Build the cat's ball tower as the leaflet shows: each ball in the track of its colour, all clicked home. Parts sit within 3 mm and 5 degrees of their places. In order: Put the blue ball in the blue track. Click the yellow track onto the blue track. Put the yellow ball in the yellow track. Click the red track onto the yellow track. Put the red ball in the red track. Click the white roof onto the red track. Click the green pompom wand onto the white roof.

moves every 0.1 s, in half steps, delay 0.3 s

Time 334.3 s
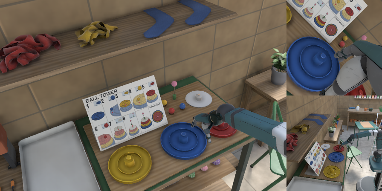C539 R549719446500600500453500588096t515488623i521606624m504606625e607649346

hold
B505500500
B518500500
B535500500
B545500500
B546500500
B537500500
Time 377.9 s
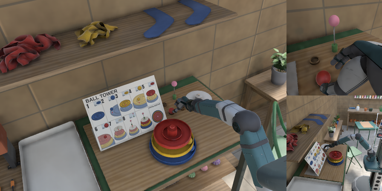C539 R526748523437575522534501594048t515515624i521578625m504579625e581670410

hold
R500500500
Rt500505500i500495500m500495500
hold
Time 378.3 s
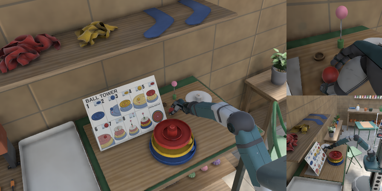C539 R522753525437575522532500595048t515515624i521578625m504579625e578675414

Ri500495500m500495500
Rt500504500i500495500m500495500
Rt500499500i500495500m500495500
Ri500495500m500495500
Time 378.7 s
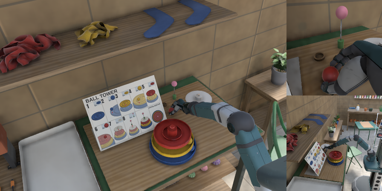C539 R522753525437575522532500595041t515519624i521574625m504575625e578675414

Ri500495500m500495500
Ri500499500m500495500
Ri500501500m500495500
Rt500504500i500497500m500499500
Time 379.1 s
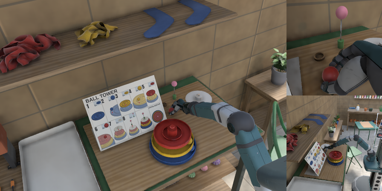C539 R522753525437574522532500595035t515518624i521568626m504568625e578675414

Rt500509499i500493499m500498499
Rt500510498i500493498
Rt500510498i500493498m500496498
Rt501511498i499493498
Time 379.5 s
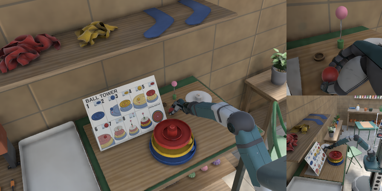C539 R522753525437574522532500595033t515519624i521567626m504567626e578675414

hold
Ri499492498
Ri500492498
R502496498t501512498
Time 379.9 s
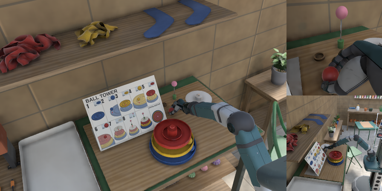C539 R522753525437574522532500595032t515520624i521567625m504566625e578675414

R506474492
R511448481
R516426459i499491498m500496499
R519422435498498498500t501513498
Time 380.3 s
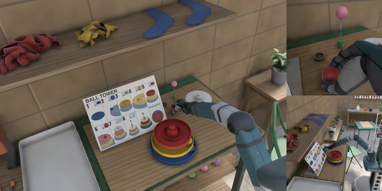C539 R522752525437575522532500595032t515520624i521567625m504566625e578674414

R516424417498494496500t501514498
R513434407498494494500t501516497i500490497m501495498
R513442401498492494500t501515497
R511446397498492494500
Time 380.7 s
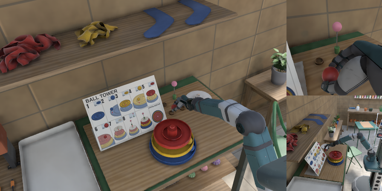C539 R526738515437575521532500595032t515520624i521567625m504566625e582665404

R511452393498490494500
R509458391498490494500
R510464387496490494500
R510470387496490494500
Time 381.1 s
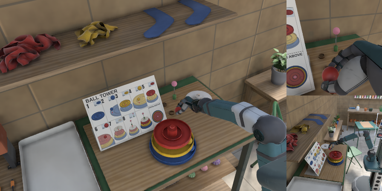C539 R529724492439577517526499597031t515520624i521566625m505566625e591652380

R510478387498488494500
R509486393498488496500
R506504416498490496500
R503518444498492496500
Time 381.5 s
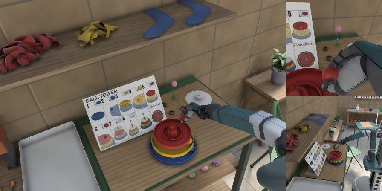C539 R533718469441580512519499598031t515520624i522566625m505566625e600648360

R499518474
hold
R498500496
hold
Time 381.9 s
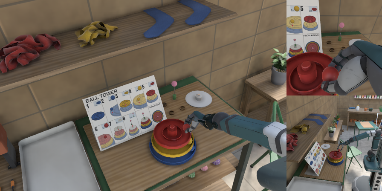C539 R534720456442581508513500599031t515520624i522566625m505566625e605648352

R498502500
R498520500
R498538500
R500544500
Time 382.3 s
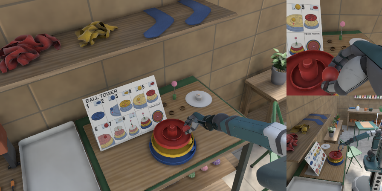C539 R534720455442581508513500599031t515520624i522566625m505566625e605648351

R500536500t501512498i499493498m500497499
R502522500t500504500i500498500m500499500
R500508500t500499500i500501500m500501500
Rt500497500i500503500m500503500
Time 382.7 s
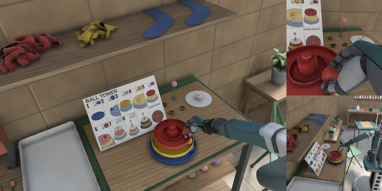C539 R534728455442581507513500599032t515520624i521566625m504566625e603648355

Rt500495500i500505500m500505500
Rt500494500i500510500m500511500
Rt500498500i500507500m500508500
Rt500502500
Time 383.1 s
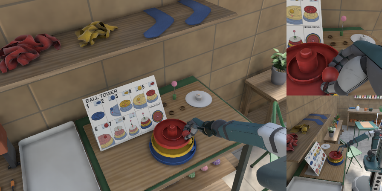C539 R534729455442581507513500599036t515517624i521569625m504568625e603648355

hold
hold
R508476502500502500500
R516454509500504500500t500499500i500501500m500501500
R534446532500510500500t500499500
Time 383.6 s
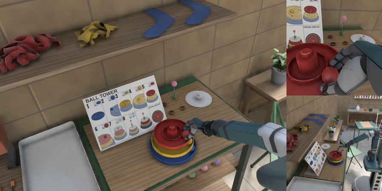C539 R534729455442581507513500599046t515516624i521577626m504577625e603648355

R549458560500516500500t500498500i500502500m500502500
R556482577500518498500
R558504587500520498500t500498500i500502500m500502500
R557520591500518498500
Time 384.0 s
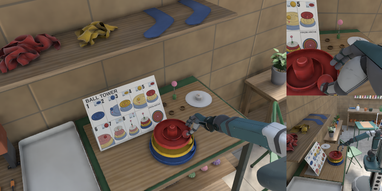C539 R537722458442581510517500599047t515516624i521577626m504578625e604648352

R555526595500518498500i500502500
R553528597500516500500t500499500m500501500
R549528598502514500500t500499500
R547528600502512498500
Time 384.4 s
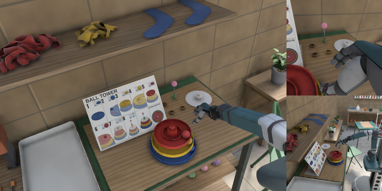C539 R548721476445582516529501596051t515514624i522579625m504580625e600648361

R543526602500512498500
R539524602500512500500
R537524602502510500500t500499500i500501500m500501500
R537524602502508500500
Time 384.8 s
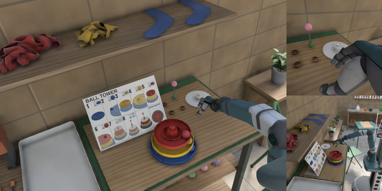C539 R557726496447582522539501592053t515513624i522580625m504581625e597651378

R535524604502508498500
R533524606502508500500
R529522605502506500500
R529522601502506500500
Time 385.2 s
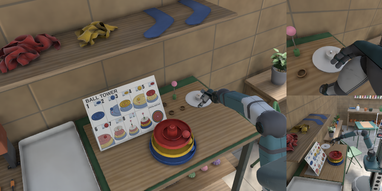C539 R564731517449583525545501589054t515513624i522581625m504581625e595658396

R529522597502506500500
R524518579
R517512557502502500500
R510506530
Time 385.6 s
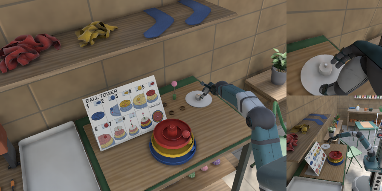C539 R571736541451583527550501587054t515512624i522581625m504581625e595674417

hold
R502500502500500500500
hold
hold
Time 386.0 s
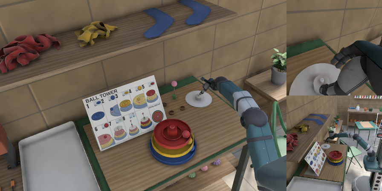C539 R574738551452583528551500586054t515512624i522581625m504581625e595680423

R494518504
R486536507
R481552511500498500500
R479556511502496500500
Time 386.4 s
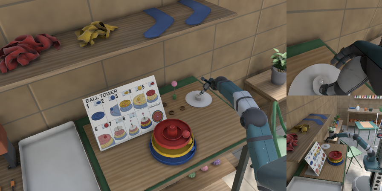C539 R574738551452583528551500586054t515512624i522581625m504581625e595681424

R482552509
R488540507
R494520504
hold
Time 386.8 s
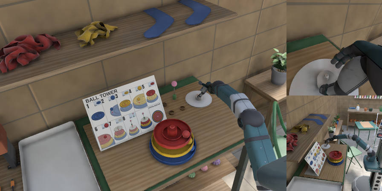C539 R570749553452583528549500587054t515512624i522581625m504581625e593687428

hold
Rt500505500i500495500m500495500
hold
Rt500505500i500495500m500495500
Rt500504500i500495500m500495500
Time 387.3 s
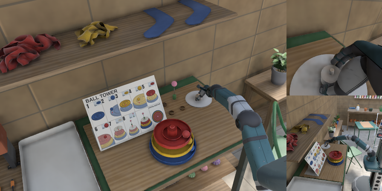C539 R569753554451583528549500587054t515512624i522581625m504581625e593688429

Rt500499500i500495500m500495500
Ri500495500m500495500
Ri500495500m500495500
Ri500494500m500495500
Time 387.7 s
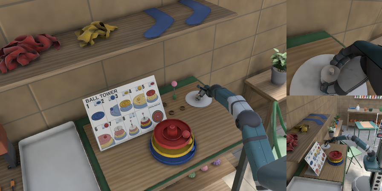C539 R569753554451583528549500587044t515516625i522575626m504576625e593688429

Ri499500500m500495500
Rt501517498i499492498m500496499
Rt503533492i499483494m500493497
Rt504544485i499474490m500488495
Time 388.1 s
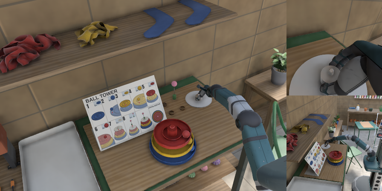C539 R569753554451583528549500587041t515514625i522569626m505570626e593688429

Rt504541485
Rt504542485i499472490m500485495
hold
hold
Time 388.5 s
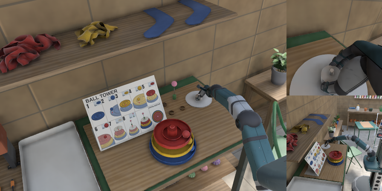C539 R569753554451583528549500587036t515518624i521569625m504570625e593688429

hold
R498478494
R491452486498498500500
R480430469500496500500
R472424451500494500500
R463426436500492500500
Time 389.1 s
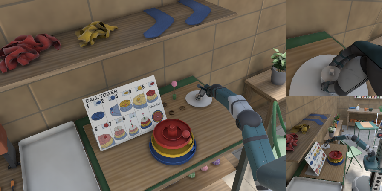C539 R568750554451583527549500587036t515518624i520569625m504569625e593687428

R458430428498492498500
R456438424498490498500
R452442420498490498500
R450446420500490500500
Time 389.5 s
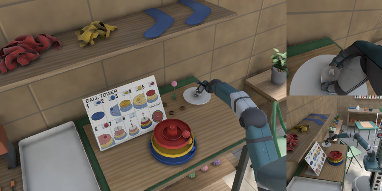C539 R561734541450583525545500589036t515518624i520569625m504569625e592672416

R450448418500488500500
R450454416498488498500
R448456415498486498500
R446462413498486498500
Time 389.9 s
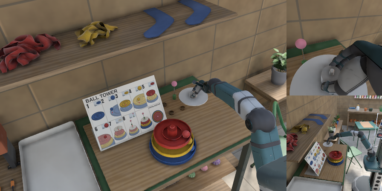C539 R553724526449583522539499592036t515518624i520569625m504569625e591664405

R445466411498486498500
R443470411498484500500
R443476409498484500500
R441482407498482498500
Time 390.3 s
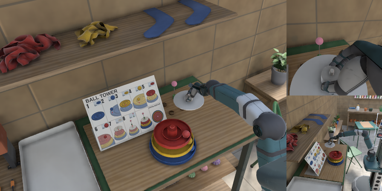C539 R542714506448584516529500596036t515518624i520569626m504569625e592654387

R441486407500482498500
R441490407500482500500
R443494409498482500500
R443498409498480498500
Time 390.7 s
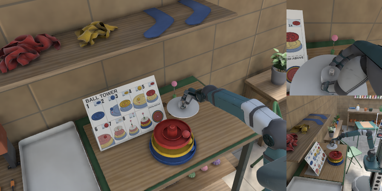C539 R531710487447584510517500598036t515518624i520569626m504569625e594650374

R446504413498480498500
R457512432500484500500
R468516454500490500500t503541485m501485494
R481512477498494500500
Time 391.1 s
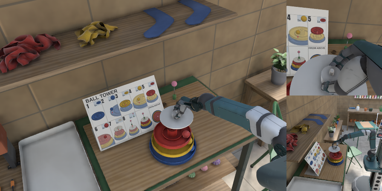C539 R522710470447585503506500600036t515518624i520569626m504569625e596649367

hold
hold
hold
R500504498498502504500
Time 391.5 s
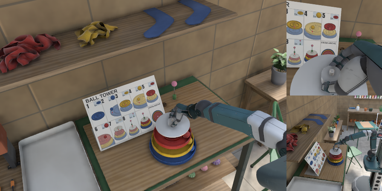C539 R516712462447585500499500600036t514518624i520568625m504570625e597648364

R500508498498504506500
R500516498498504506500
R500522500
R500524500
R502522500
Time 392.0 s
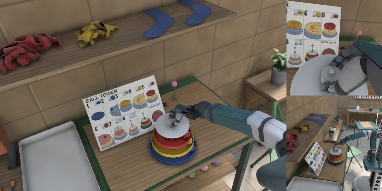C539 R516713462445583500501501600036t513518624i520568625m504570625e597648363

R502516500
hold
R500504500
Rt506541485
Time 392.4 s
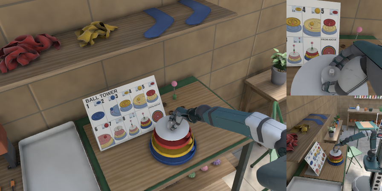C539 R516718462444583500502501600036t513518624i521568625m504570625e597648364

R500506500500500500500
R500510500
R500518500
R500524500
R500528500
R498528500
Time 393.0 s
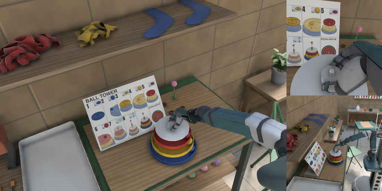C539 R516718462444583501502500600036t514518624i521568626m504570625e596648364

hold
R498526500
hold
R498522500
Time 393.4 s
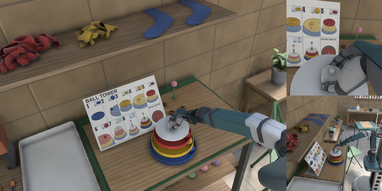C539 R516719462443582502502499600036t514519624i521568626m505570625e596648365

R498508500
R498494500
R498492500
hold
R500494498
hold
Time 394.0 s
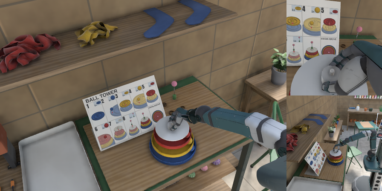C539 R516718462444583500502501600036t513519624i520569626m504570625e597649364

Rt505532491i500479493m500488496
Rt501511498i500493498m500496499
Rt500499500i500501500m500501500
Rt500497500i499503500m500503500
Rt500495500i500504500m500505500
Rt502492499i500511499m500511499
Rt502496500m500508500
Rt502499500i500506500m500504500
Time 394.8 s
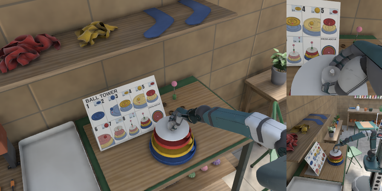C539 R516718462444583500502501600042t513516624i520572626m504573626e597648364

Rt501502500
Ri500499500
hold
hold
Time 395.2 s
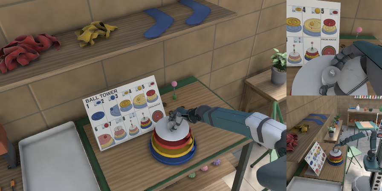C539 R516717461444583500502501600055t515512624i521581625m504581625e597648364

R506478504500502500500
R515456511500504500500t500501500
R528448535500512502500t500507500i500496500m501498500
R539460562500518506500t500505500m500495500
R544488582500520506500t501511499i500493499m500496499
R545512590502520506500t500502500i501497500m500496500
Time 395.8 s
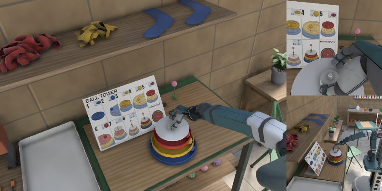C539 R518712463444583502504501600053t515513624i521580625m504581625e598648363

R541528594502520506500t500508500i500495500m500497500
R539536596502520506500t499499501i500499501
R535540596502518506500t500505500i500497500m500498500
R531540597504516506500t500498500i500501500m501500500
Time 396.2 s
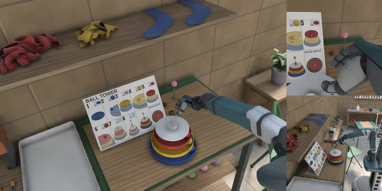C539 R525709478442581509517501599039t516521623i521574625m504576625e595649369

R527542597504514506500t500498500m500499500
R523544597504514506500i500501500m500499500
R521544597504512506500
R521544599502512504500m500499500
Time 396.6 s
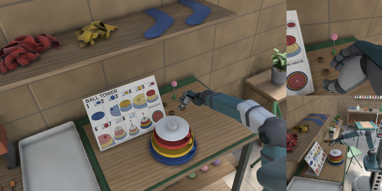C539 R532718500440578518530501595035t515523624i521572625m504574625e590654386

R517544597502510504500
R515546597504510506500
R513546597504510506500
R513546597504508504500
